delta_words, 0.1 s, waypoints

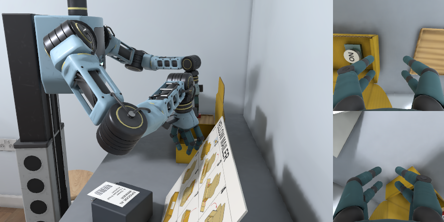R 73 390 899, 14 98 11, -63 0 77, 28, tips 19 -22 131, 19 22 131, -19 22 131, -19 -22 131. L 121 381 1279, 6 100 -1, 8 0 100, 60, tips 18 38 131, 19 -38 131, -19 -38 131, -19 38 131. Base. Camera 501, 0 28 96, 100 0 0

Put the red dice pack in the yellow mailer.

R near 1 cw 1 open 1t500500500i500500500m500500500r500500500 L left 2 up 2 away 95 ccw 1 tipright 2 open 1t500501500i500499500m500500500r500500500 B501500500
